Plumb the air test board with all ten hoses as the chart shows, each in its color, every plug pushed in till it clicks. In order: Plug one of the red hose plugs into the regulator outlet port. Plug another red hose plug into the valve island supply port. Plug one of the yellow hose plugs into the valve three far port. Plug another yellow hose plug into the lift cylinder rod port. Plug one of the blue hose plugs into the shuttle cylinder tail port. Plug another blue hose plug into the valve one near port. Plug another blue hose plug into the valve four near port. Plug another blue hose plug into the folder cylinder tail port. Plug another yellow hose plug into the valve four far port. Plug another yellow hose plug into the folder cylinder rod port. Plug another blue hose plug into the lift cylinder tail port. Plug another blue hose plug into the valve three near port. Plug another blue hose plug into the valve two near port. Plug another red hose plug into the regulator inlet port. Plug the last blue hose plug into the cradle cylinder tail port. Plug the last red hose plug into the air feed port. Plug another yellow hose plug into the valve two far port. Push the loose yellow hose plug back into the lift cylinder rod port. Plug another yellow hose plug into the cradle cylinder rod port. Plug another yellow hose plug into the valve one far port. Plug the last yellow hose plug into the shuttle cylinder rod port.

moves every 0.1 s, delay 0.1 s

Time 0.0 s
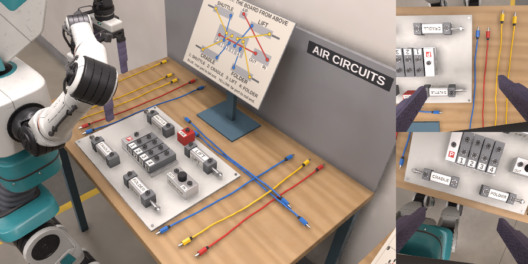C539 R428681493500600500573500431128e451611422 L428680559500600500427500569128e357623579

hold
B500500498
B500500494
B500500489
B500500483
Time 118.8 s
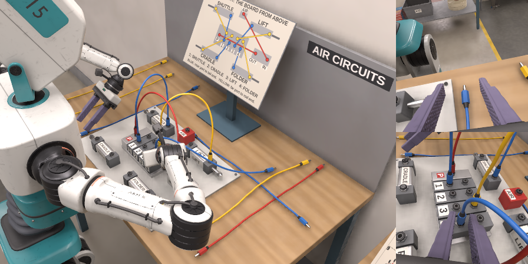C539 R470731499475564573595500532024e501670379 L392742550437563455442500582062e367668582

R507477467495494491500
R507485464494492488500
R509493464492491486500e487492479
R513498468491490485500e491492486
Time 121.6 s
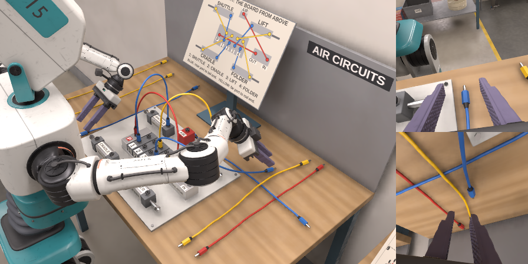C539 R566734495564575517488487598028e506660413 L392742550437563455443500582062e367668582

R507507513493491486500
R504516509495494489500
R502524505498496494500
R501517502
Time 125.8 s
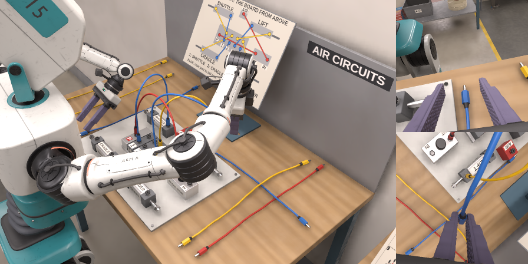C539 R530692482500597524518477595015e501642398 L392742550437563455442500582062e367668582

R452498476502510517500e495508467
R449503480501509516500e494510469
R448509485501509516500e495513472
R447514491501509516500e495514475
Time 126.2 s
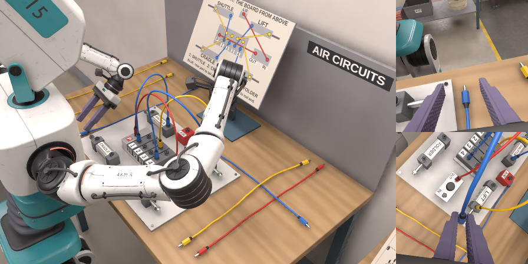C539 R509690472481594528537480591015e499645383 L392742550437563455442500582062e367668582

R448520497501508514500e495513479
R449523502501507513500
R451525506502507513500
R453527510502507512500
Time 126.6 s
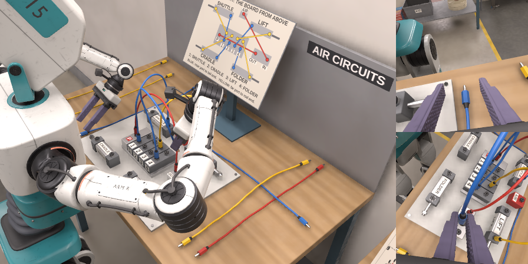C539 R486697470466588533551487585015e497650374 L392742550437563455442500582062e367668582

R455529513501506510500
R456530515501506510500
R457530516502506510500e505508509
R459529516502506509500e506507511
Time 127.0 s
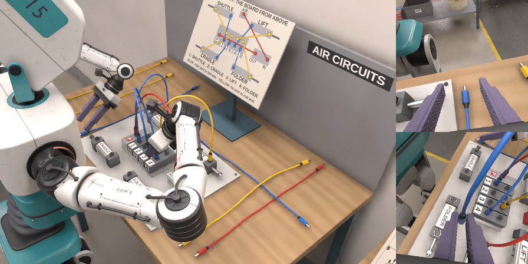C539 R466709475456581539560495580015e498655374 L392742550437563455442500582062e367668582

R466529514501504506500e507506515
R475529511501503504500
R483527509
R489524507
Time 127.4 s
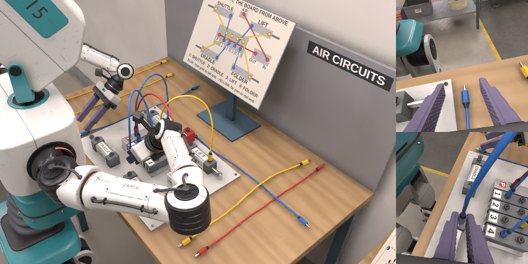C539 R451722481450576543565500576015e501658380 L392742550437563455443500582062e367668582

R495516504
R499506501500500500500
hold
hold
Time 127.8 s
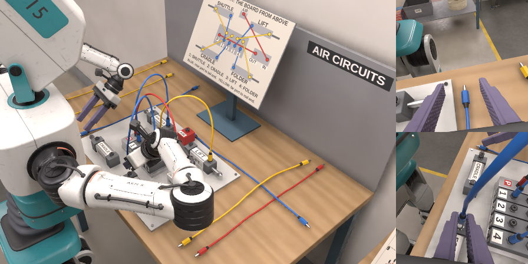C539 R448729483450575543565500576015e502661384 L392742550437563455442500582062e367668582

hold
hold
R500505500
R499509500
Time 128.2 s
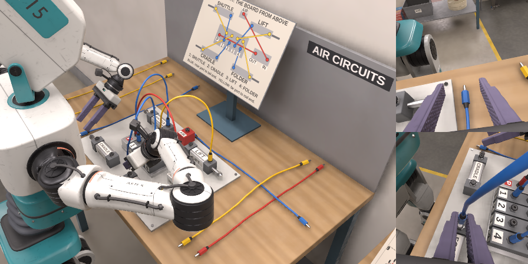C539 R448729483450575543566500576015e502661384 L392742550437563455442500582062e367668582

R499509500
R500506500
R500507500
R500508500
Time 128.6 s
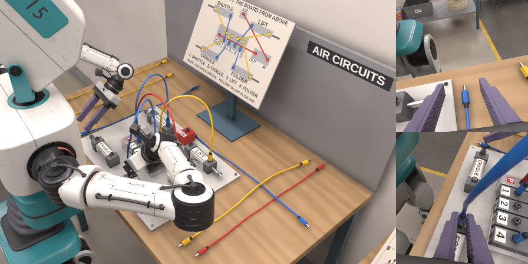C539 R448732483450575543565500576015e502662384 L392742550437563455442500582062e367668582

R500506500
hold
hold
hold
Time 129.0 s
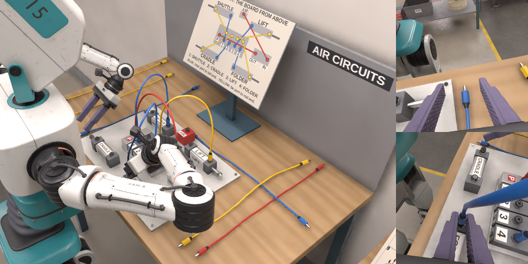C539 R448734483450575544566500575015e503663384 L392742550437563455442500582062e367668582

R500508500499500499500
R500513500498500499500e502499510
R499514500497500498500
R499516500
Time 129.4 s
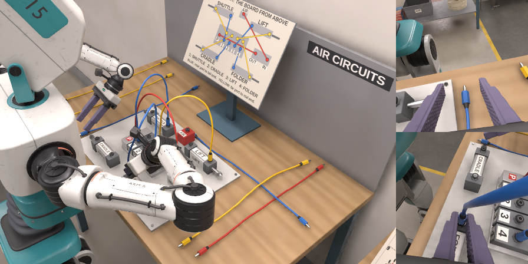C539 R448735483450575543566500575015e503663385 L392742550437563455442500582062e367668582

R500512500498500498500
hold
R500508499498500499500
R500504499499500500500
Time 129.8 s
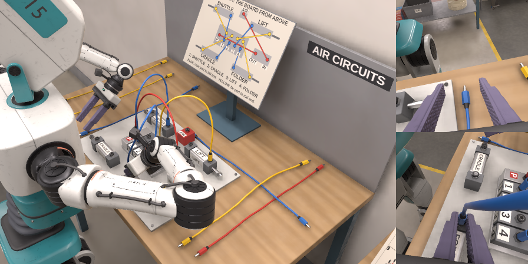C539 R448737483451576543566499575015e503663386 L392742550437563455442500582062e367668582

R500501499499500501500
R500499499500500501500
R500498499
hold
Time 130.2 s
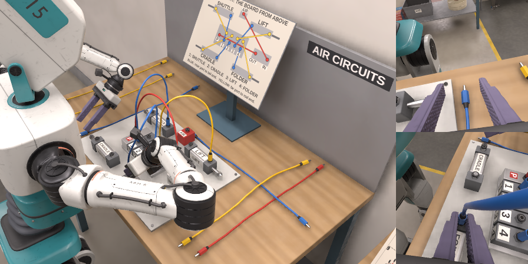C539 R448737483450575543566500575015e503663386 L392742550437563455442500582062e367668582

hold
R500498499500500500510
R500498499500500500509
hold
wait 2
